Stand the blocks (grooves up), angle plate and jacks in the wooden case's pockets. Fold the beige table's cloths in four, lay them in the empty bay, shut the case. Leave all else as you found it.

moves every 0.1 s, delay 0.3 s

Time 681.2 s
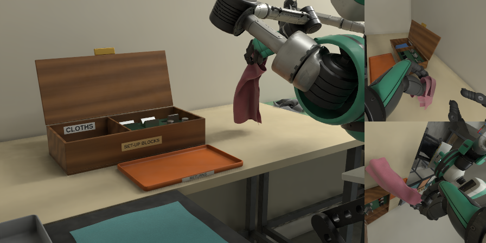C516 R575531607417522449555546430018t515531624i524563625m506563625r490541566l479539560e665523598 L561542591481571568597500526000t516459622i523444625m506443625r490457556l478458551e532501510

hold
hold
hold
hold
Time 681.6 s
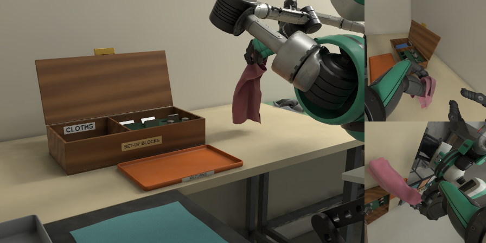C516 R575531607417522449555546430018t515531624i524563625m506563625r490541566l479539560e665523598 L561542591481571568597500526000t516459622i523444625m506443625r490457556l478458551e532501510

hold
hold
hold
hold
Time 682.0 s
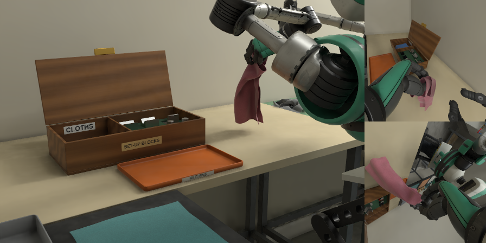C516 R575531607417522449555546430018t515531624i524563625m506563625r490541566l479539560e665523598 L561542591481571568597500526000t516459622i523444625m506443625r490457556l478458551e532501510

hold
hold
hold
hold
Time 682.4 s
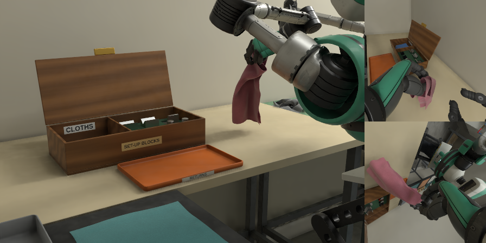C516 R575531607417522449555546430018t515531624i524563625m506563625r490541566l479539560e665523598 L561542591481571568597500526000t516459622i523444625m506443625r490457556l478458551e532501510

hold
hold
hold
hold
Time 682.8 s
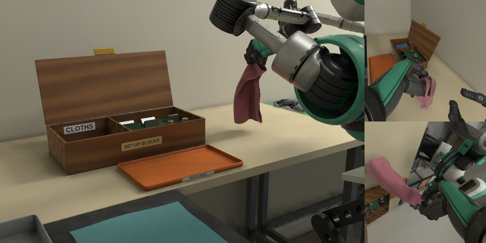C516 R575531607417522449555546430018t515531624i524563625m506563625r490541566l479539560e665523598 L561542591481571568597500526000t516459622i523444625m506443625r490457556l478458551e532501510

hold
hold
hold
hold
